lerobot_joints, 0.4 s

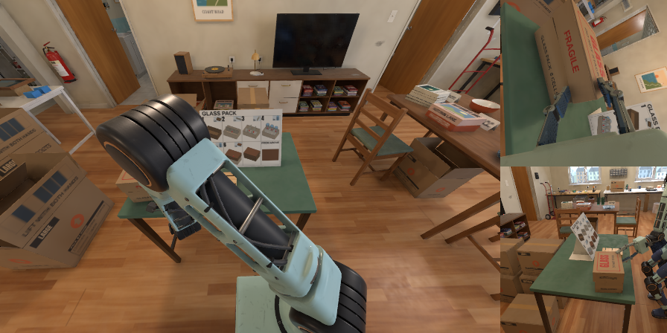R joints -60 44 -2 127 -153 62 98, 446 455 113, 80 51 -32, 36 1 93, 64. Torso joints 308. Base. Camera 0 132 666, 70 -2 -72, -3 -100 0
{"j1.pos": -60.4, "j2.pos": 43.6, "j3.pos": -2.5, "j4.pos": 126.6, "j5.pos": -152.8, "j6.pos": 61.9, "j7.pos": 97.7, "grip.pos": 47, "t1.pos": 308.2, "forward.pos": 0.0, "left.pos": 0.0, "turn_left.pos": 0.0}

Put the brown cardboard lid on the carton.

{"j1.pos": -60.3, "j2.pos": 41.3, "j3.pos": -2.5, "j4.pos": 126.9, "j5.pos": -152.5, "j6.pos": 59.4, "j7.pos": 95.9, "grip.pos": 39, "t1.pos": 307.9, "forward.pos": 0.1, "left.pos": 0.2, "turn_left.pos": 0.0}
